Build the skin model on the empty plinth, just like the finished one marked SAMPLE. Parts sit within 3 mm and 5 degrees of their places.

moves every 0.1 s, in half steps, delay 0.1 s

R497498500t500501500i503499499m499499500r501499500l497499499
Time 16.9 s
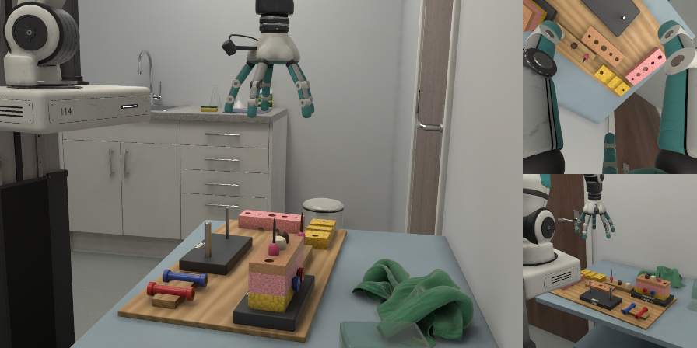C511 R510521534500600500545500589158t500410647i585472647m553573647r447573647l415472647e424402535

Rt500504500i514496492m496495501r504495501l486496492
Rt500515505i515495492m490486505r510486505l485495492
Rt500516504i514495491m489485504r511485504l486495491
Rt500515503i513496490m490486503r510486503l487496490
Ri511497491m494491501r506491501l489497491
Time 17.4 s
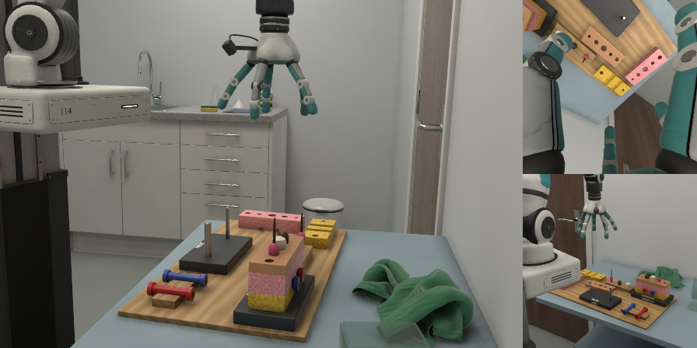C511 R510521534500600500545500589132t500425651i601467638m543559651r457559651l399467638e424402535

Rt500507500i509497492m495493500r505493500l491497492
Rt500507499m496494499r504494499
Rt500508499m496495499r504495499
Rt500510499m496495499r504495499
Rt500512498m496495499r504495499
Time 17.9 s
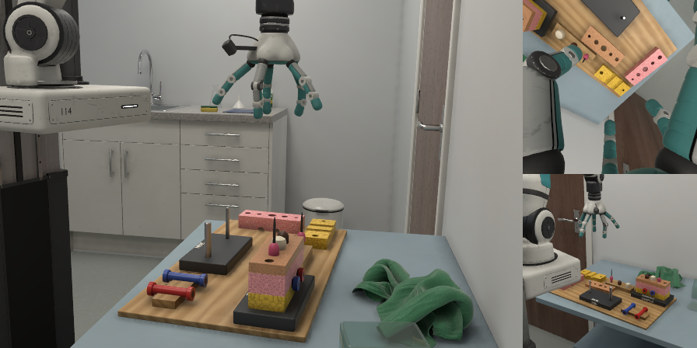C511 R510521534500600500545500589106t500438650i610464630m535549650r465549650l390464630e424402535

Rt500512497m496495499r504495499
Rm497495498r503495498
Rm497496498r503496498
Rt500501499m497496498r503496498
R496498498
R495496497
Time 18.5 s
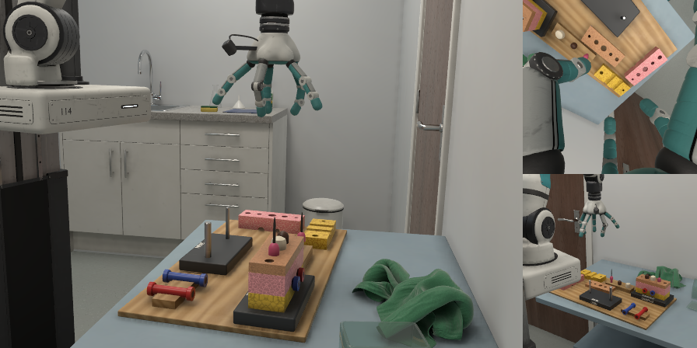C511 R510521534500600500545500589083t500451647i610464630m529541647r471541647l390464630e424402535

hold
hold
R497500500500502500500
R505510506500510500500
R515524511500522500500
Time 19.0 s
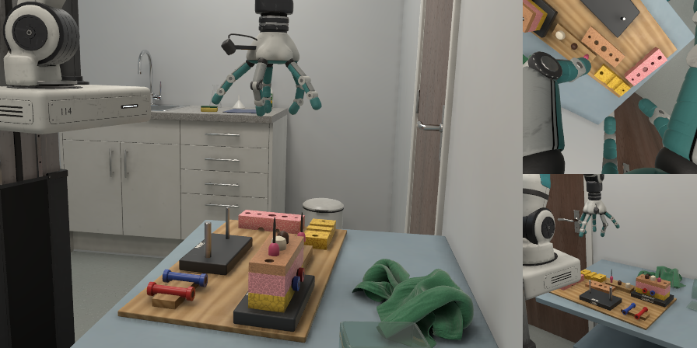C511 R510520534500600500546500589082t500451647i610464630m529540647r471540647l390464630e424402535

R530544519500542500500
R540562523500560500500
R548576530500570497500
R552586531500576497500
R552592531501578499500
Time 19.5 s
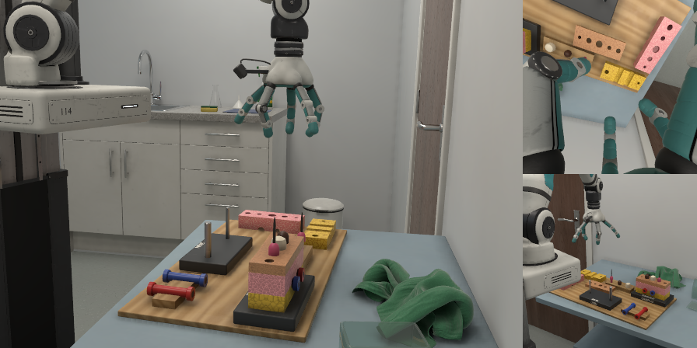C511 R519534540500600500579500562082t500451647i610464630m529540647r471540647l390464630e438409537

R551594533501576499500
R548598530499572499500
R547602528499568499500
R538600525500558497500
R529594517500546497500
